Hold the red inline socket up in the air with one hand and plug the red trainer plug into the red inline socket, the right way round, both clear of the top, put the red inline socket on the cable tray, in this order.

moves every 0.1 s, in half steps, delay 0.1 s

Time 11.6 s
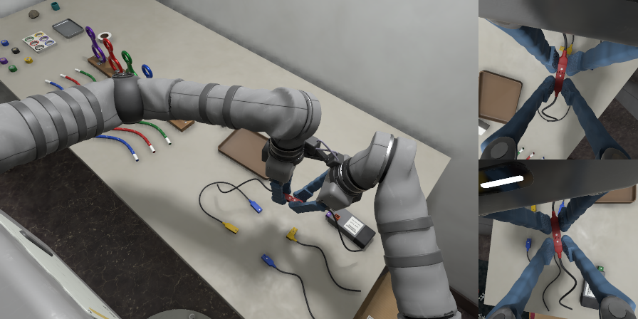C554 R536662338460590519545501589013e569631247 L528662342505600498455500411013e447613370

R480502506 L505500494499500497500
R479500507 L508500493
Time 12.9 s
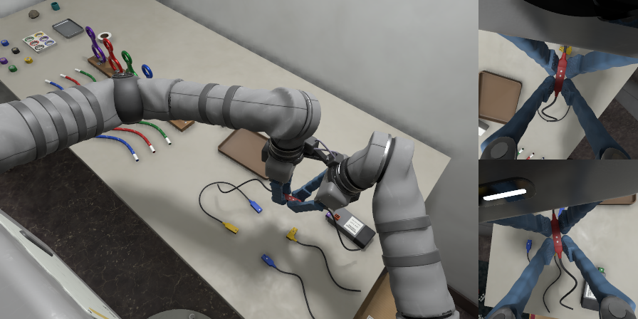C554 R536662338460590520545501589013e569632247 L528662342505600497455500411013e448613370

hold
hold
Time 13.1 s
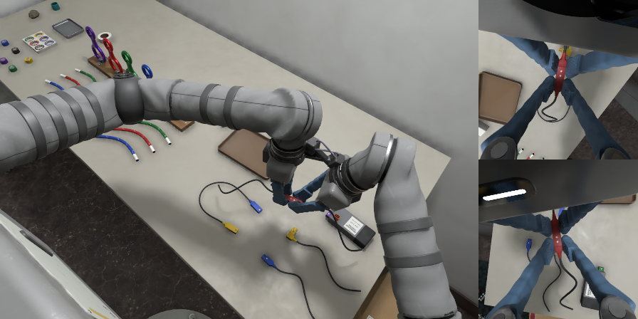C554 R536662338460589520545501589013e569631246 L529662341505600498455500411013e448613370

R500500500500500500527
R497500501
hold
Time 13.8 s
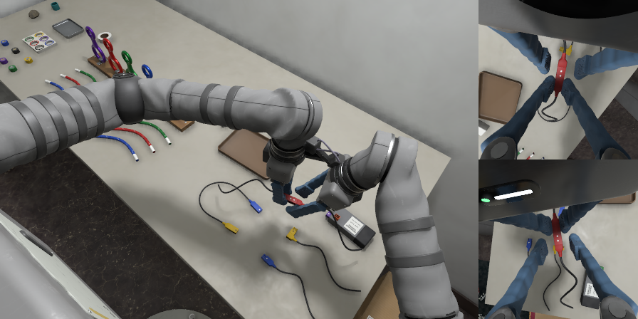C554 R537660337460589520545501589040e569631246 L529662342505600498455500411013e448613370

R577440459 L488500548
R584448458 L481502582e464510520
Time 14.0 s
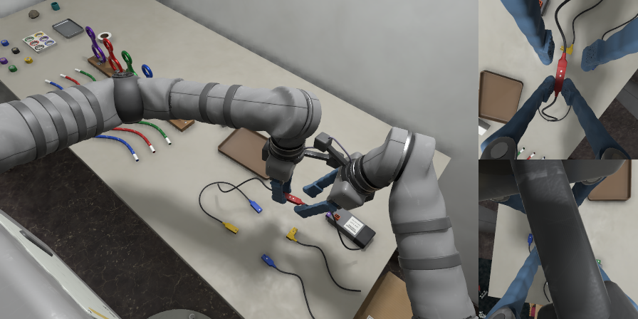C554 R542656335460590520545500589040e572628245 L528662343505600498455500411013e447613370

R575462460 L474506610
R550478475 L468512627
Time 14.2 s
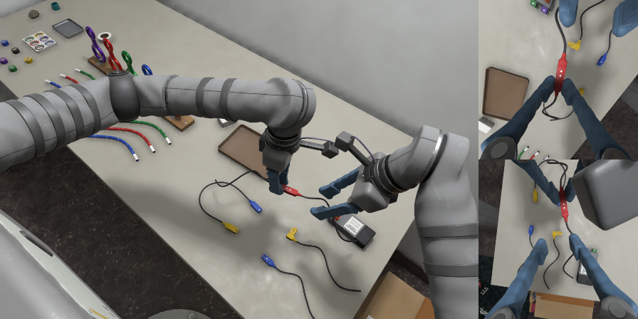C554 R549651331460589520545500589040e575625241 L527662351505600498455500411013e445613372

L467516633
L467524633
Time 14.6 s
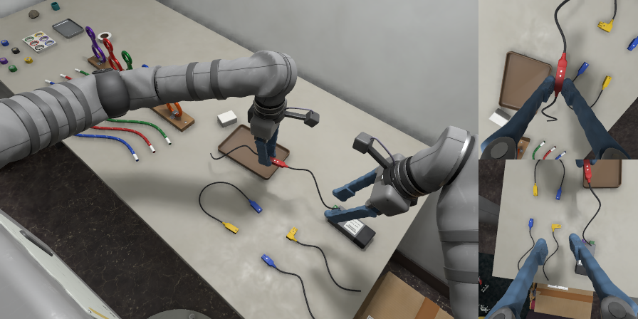C554 R554649329460589520545500589040e577621238 L521665373505600497455499411013e437614376

L469560620
L474580605
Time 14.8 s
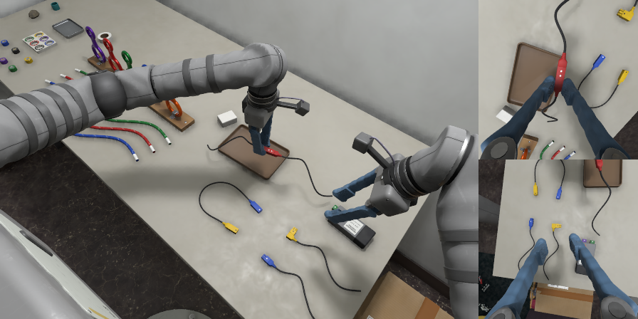C554 R554649329460590519545501589040e577621238 L518669384505600496455499411013e434616376

L478598587504500497500
L487604560
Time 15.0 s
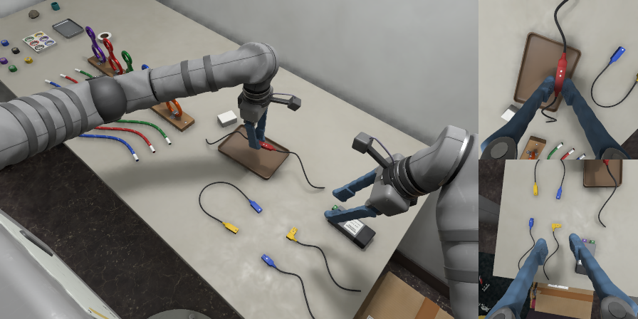C554 R554649329460590519545501589040e577621238 L516676393505600496455499411013e432619376

L492598534
L498578514
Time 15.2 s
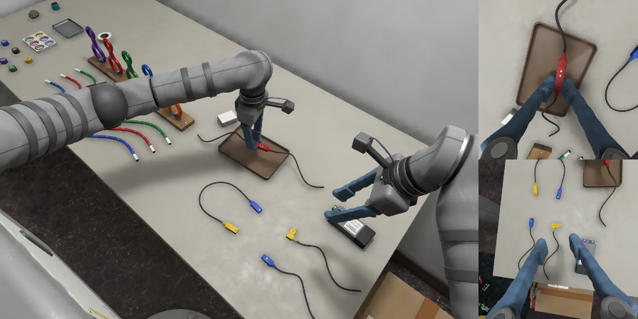C554 R554649329460590519545501589040e577621238 L515685398506600496455499411013e432622374

L500556504
L502532501
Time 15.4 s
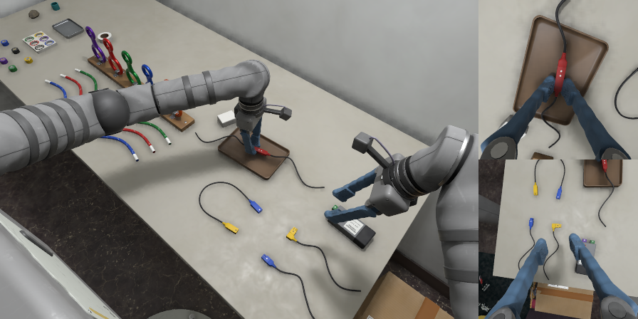C554 R554649329460590519545501589040e577621238 L514691399506600497455500411013e432625372

hold
hold
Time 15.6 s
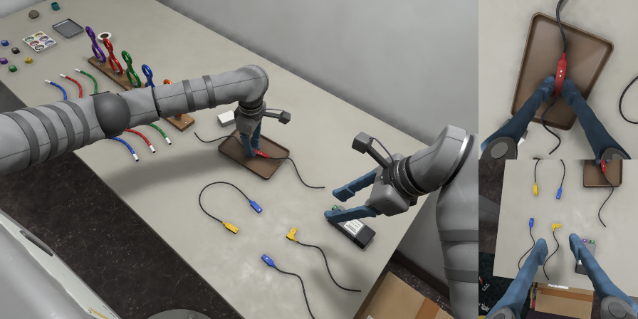C554 R554649329460590519545501589040e577621238 L515694399506600497455501411013e432626371

hold
hold
L500498500500500500515
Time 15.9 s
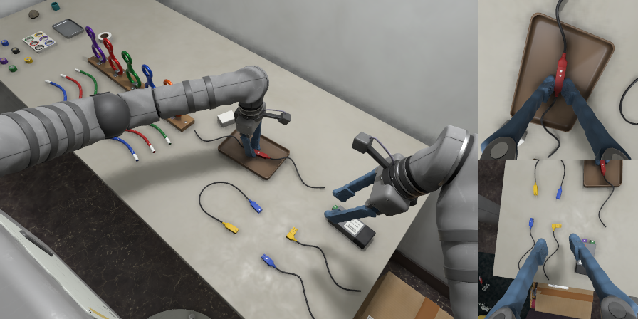C554 R554649329460590519545501589040e577621238 L515694399506600498455501411013e432626371

hold
hold
L500494500
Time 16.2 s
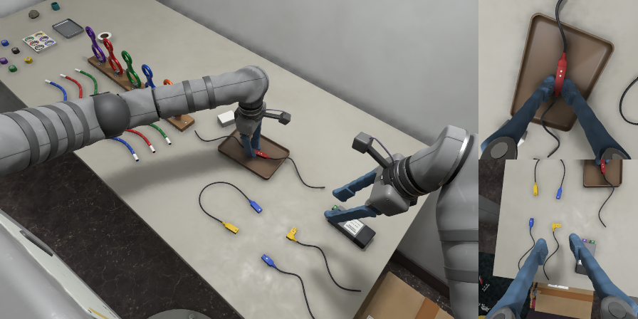C554 R554649329460590519545501589040e577621238 L515694399506600498455501411013e432626371

L500472500
L498442499
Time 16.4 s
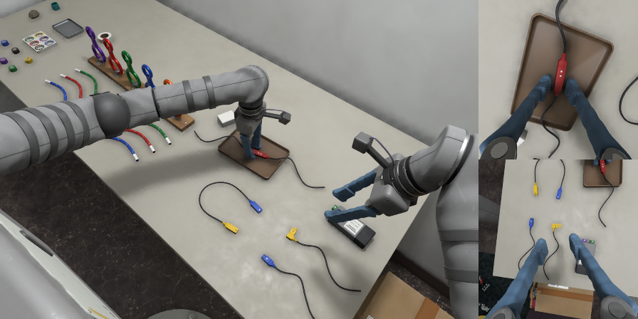C554 R554649329460590519545501589040e577621238 L515693399506600498455501411028e432626371

L497406501
L495384502
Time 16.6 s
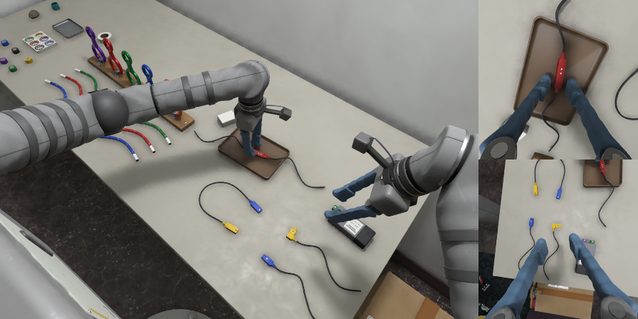C554 R554649329460590519545501589040e577621238 L514688399507600498455501411028e431625372

L495380502
L495394502
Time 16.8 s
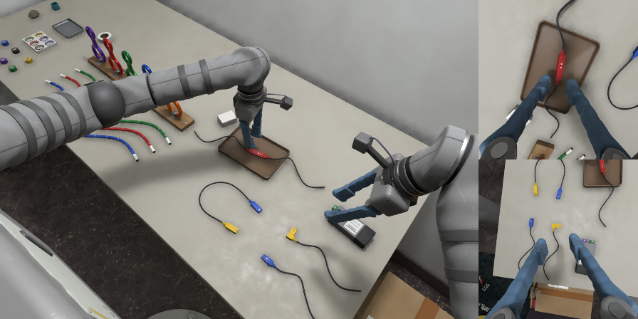C554 R554649329460590519545501589040e577621238 L514678399507600498455502411028e430621375

L496430503
L497464501
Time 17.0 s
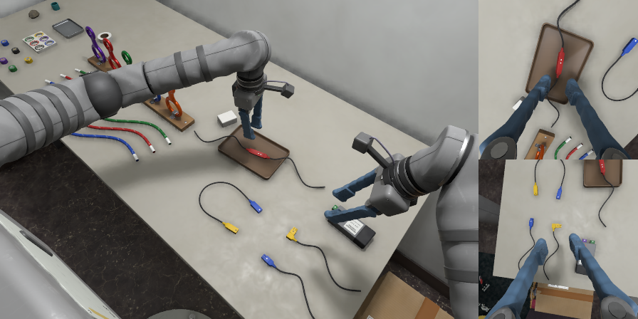C554 R554649329460590519545501589040e577621238 L514669399507600498455502411028e430617377

hold
hold
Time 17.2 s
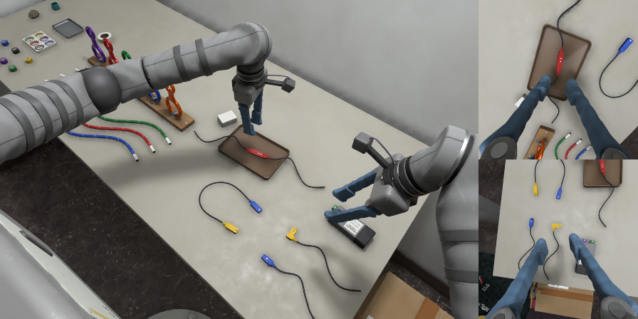C554 R554649329460590519545501589040e577621238 L514666399507600498455501411028e430615378

hold
hold
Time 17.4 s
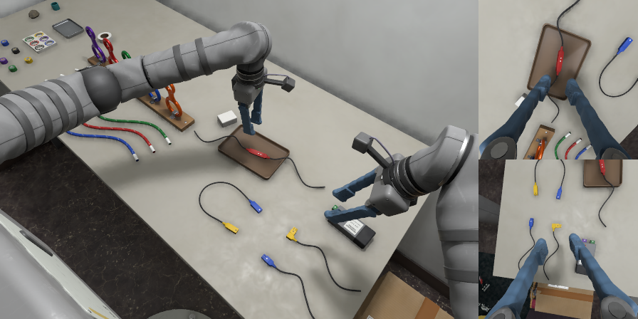C554 R554649329460590519545501589040e577621238 L513666399507600498455501411028e430615379

hold
hold
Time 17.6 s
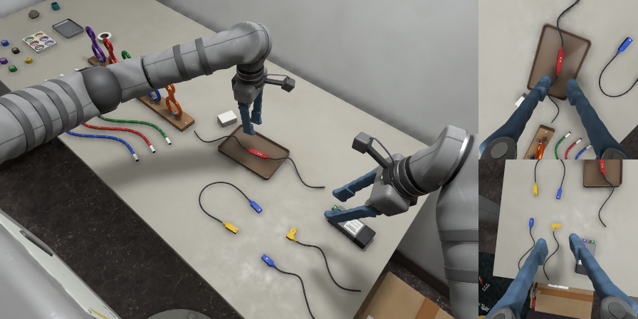C554 R554649329460590519545501589040e577621238 L513666399506600498455501411028e430615378

hold
hold
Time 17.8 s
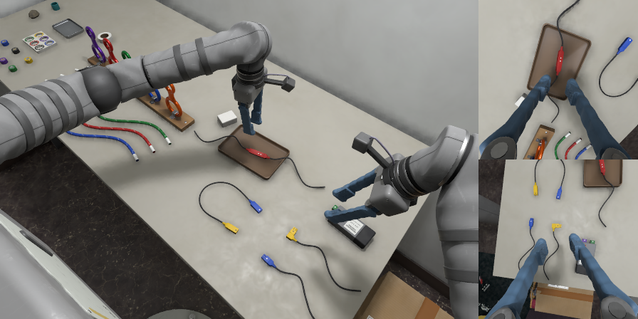C554 R554649329460590519545501589040e577621238 L513666399506600498455501411028e430615378

hold
hold
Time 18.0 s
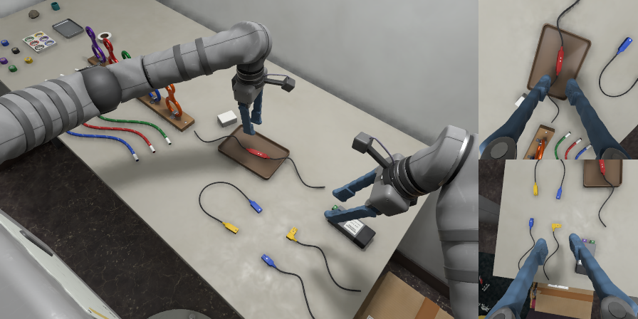C554 R554649329460590519545501589040e577621238 L513666399506600498455501411028e430615378

done
